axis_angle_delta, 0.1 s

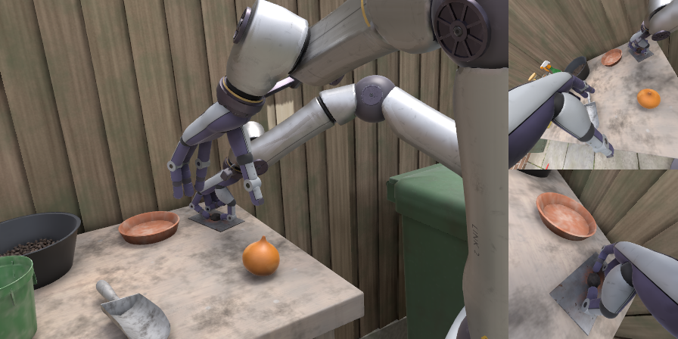R 725 -95 -5, 0 1 -100, 100 9 0, 9, tips 17 27 113, 25 74 113, 6 32 79, -11 28 70. L 418 201 226, 0 0 -100, -100 0 0, 106, tips 17 12 136, 28 -115 137, 5 -116 138, -18 -116 134. Camera -14 672 448, 59 -75 -29, -80 -59 -9

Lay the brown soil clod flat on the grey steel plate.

right position: 0.0 0.0 0.0; gripper: 1.7; thumb: 0.0 -0.5 0.3; index: 0.1 0.5 0.0; middle: 0.0 0.2 1.0; ring: 0.0 0.1 1.0
left position: 0.0 0.0 0.0
